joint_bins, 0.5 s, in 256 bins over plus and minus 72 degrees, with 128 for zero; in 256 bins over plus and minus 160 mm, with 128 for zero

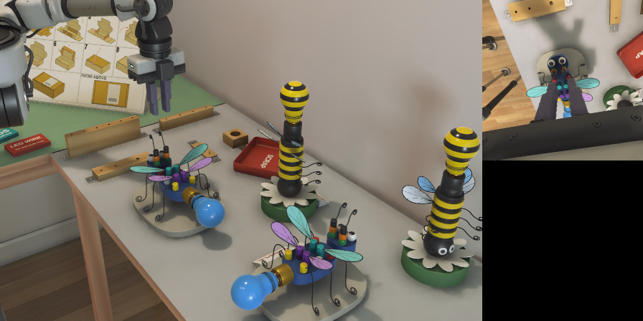R joints -71 95 74 133 -105 -98 27, 573 24 975, 0 -1 -100, 100 -2 0, 18. Torso joints 618. Base. Camera 31 -945 1493, 53 68 -51, 79 -62 0

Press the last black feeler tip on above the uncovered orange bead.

127 138 120 123 116 128 131 204 128 128 128 128
